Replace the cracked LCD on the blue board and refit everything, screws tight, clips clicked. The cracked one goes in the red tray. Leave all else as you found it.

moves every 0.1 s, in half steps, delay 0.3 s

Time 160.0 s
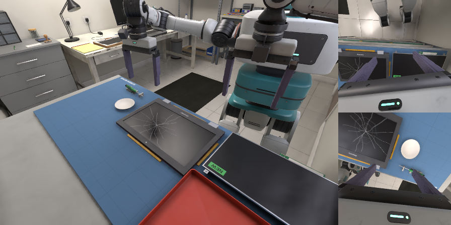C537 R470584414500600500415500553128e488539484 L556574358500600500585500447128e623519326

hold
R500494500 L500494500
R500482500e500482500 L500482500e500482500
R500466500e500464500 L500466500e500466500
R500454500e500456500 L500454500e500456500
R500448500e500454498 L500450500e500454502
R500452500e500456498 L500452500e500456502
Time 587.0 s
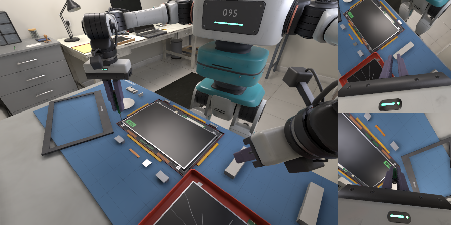C537 R452591373500600500403500525013e442534446 L539585315486587548596500527016e613534320

R498506500500612500500
R498506502500612500500e499498504
R498504502500612500500
R500504502500614500500
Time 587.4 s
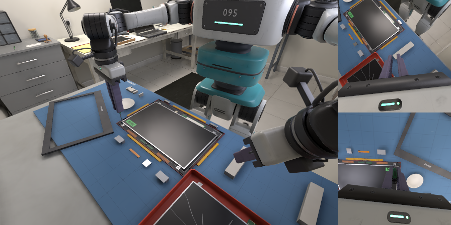C537 R452591372500600500453500588013e442535446 L539585315486587548596500527016e613534320

R500504502500614500500
R500504502500612500500
R500504502500612500500
R500504502500612500500
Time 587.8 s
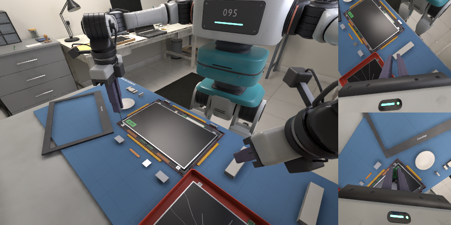C537 R451591373500600500534500594013e442535446 L539585315486587548596500527016e613534320

R500504502500612500500
R502504502500612500500
R502504502500612500500
R502504500500612500500
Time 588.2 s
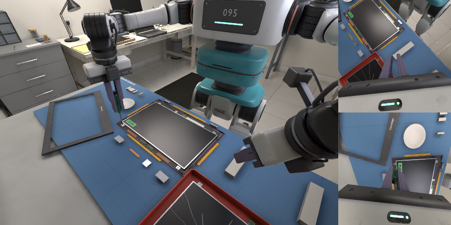C537 R452591373500600500593500538013e442536447 L539585315486587548596500527016e613534320

R502504500500612498500
R502504500500612498500
R502504500500612500500
R502504500500612500500
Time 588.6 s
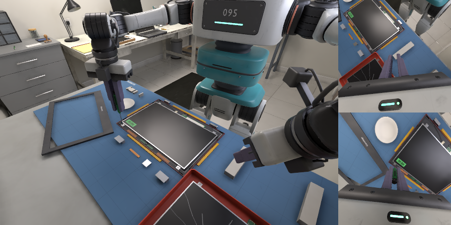C537 R452591373499600500590501457013e443537446 L539585315486587548596500527016e613534320

R500504500500612498500
R500504498500612498500
R500504498500614500500
R502504498500614500500
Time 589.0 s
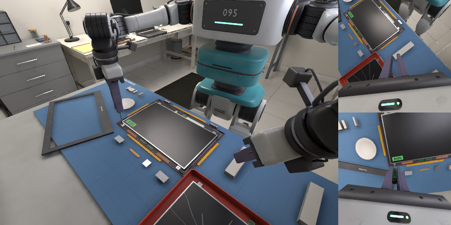C537 R452591373499600500528500404013e443539446 L539585315486587548596500527016e613534320

R500504500500612500500
R500504500500612500500
R500504500500606500500
R500504500500566500500
